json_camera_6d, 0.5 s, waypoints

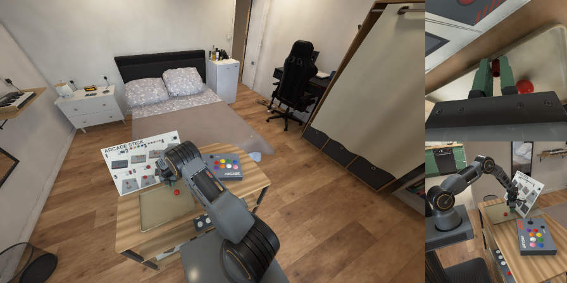R -258 260 886, 1 74 67, 100 -2 1, 15. Base. Camera 817, 0 -74 -67
{"arm": {"position": [-0.258, 0.260, 0.886], "rotation": [-0.025, -0.671, 0.741, 1.000, -0.021, 0.015], "gripper": 0.015}, "base": [0.000, 0.000, 0.000]}

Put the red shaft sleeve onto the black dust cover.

{"arm": {"position": [-0.248, 0.248, 0.883], "rotation": [-0.025, -0.671, 0.741, 1.000, -0.021, 0.015], "gripper": 0.000}, "base": [0.000, 0.000, 0.000]}
